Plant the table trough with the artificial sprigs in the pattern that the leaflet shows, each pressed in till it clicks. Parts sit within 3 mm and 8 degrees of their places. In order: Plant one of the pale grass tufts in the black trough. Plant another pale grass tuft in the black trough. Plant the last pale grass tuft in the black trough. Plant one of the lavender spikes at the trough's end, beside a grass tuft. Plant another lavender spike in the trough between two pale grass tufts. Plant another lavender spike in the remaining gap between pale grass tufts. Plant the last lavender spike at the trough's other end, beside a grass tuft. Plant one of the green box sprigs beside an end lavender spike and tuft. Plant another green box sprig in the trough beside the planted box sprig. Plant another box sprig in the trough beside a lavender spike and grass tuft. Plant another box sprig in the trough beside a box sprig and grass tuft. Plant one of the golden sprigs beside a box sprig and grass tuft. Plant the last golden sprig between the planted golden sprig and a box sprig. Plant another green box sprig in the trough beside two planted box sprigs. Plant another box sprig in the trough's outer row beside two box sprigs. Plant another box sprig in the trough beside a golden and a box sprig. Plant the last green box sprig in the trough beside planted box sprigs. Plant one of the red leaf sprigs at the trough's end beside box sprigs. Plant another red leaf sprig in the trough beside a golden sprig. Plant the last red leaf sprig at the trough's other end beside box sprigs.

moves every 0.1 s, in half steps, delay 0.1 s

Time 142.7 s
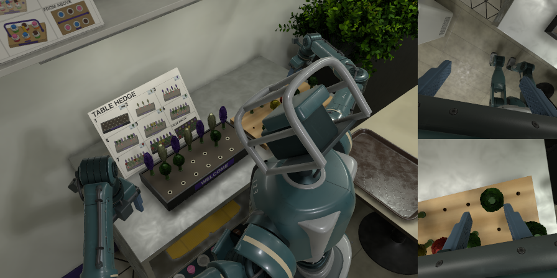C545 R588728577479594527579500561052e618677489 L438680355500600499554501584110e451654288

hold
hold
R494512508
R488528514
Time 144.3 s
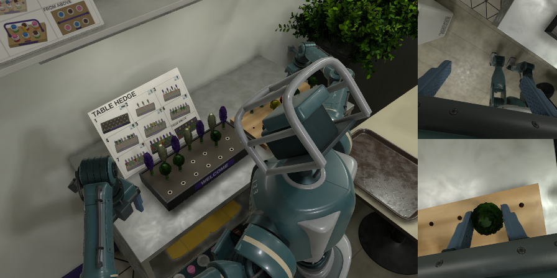C545 R586740582479594527579500561042e609680494 L438680355500600499554501584110e451654288

R500496500500500500490
R500482500500500500490
R498462500500502500490
R490444492500500500490
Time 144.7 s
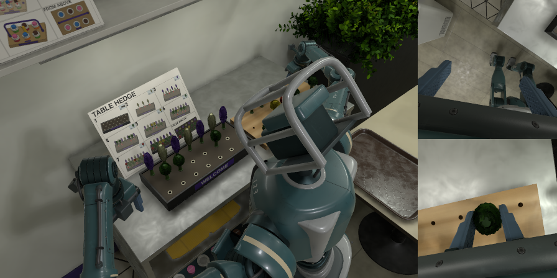C545 R586736582480594527579500561037e610679494 L438680355500600499554501584110e451654288

R478434478
R458444456
R438460436
R430472426
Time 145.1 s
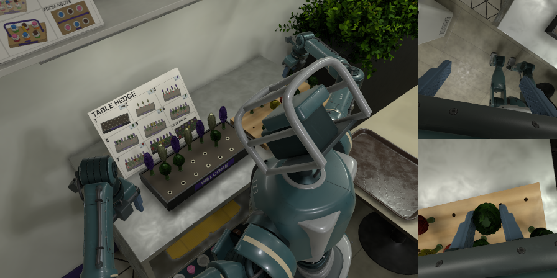C545 R579726576480594527579499561037e615677491 L438680355500600499554501584110e451654288

R428476422e530500480
R428476422500498502500e522504488
R426476422
R426480422
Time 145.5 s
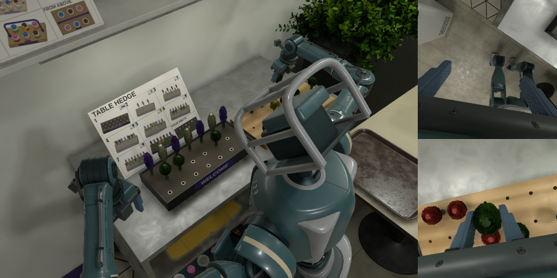C545 R562719557479594528579499562037e622677486 L438679355500600499554501584110e451654288

R428486424
R426494422
R426504422498498500500
R426510422
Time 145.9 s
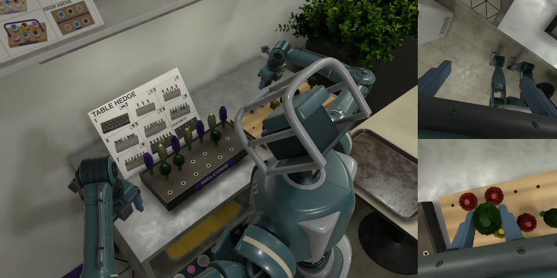C545 R548717542479594528579499562037e622676486 L438680355500600499554501584110e451654288

R426510422
R424510420498498502500
R428510422
R428512422
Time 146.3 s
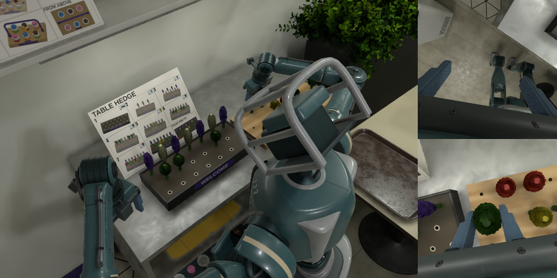C545 R532719525479594527578500563037e616677490 L438680355500600499554501584110e451654288

R428510424500498500500
R424510422e434502530 Le500500498
R428510422
R436512430
